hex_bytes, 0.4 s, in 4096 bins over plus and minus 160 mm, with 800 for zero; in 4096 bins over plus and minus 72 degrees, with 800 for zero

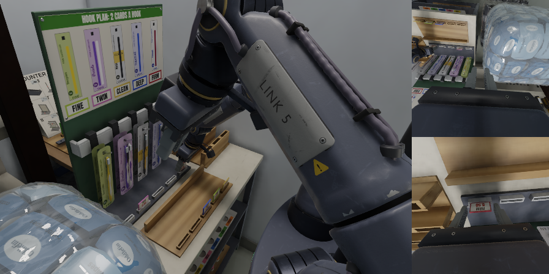R -44 667 828, -27 95 15, -50 0 -87, 61. L -41 236 334, -35 92 20, -50 0 -86, 17. Base. Camera 721, 4 54 84, 100 -8 0

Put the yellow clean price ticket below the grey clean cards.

9B07E95428097E880B71C800800800800800800D8B800800800
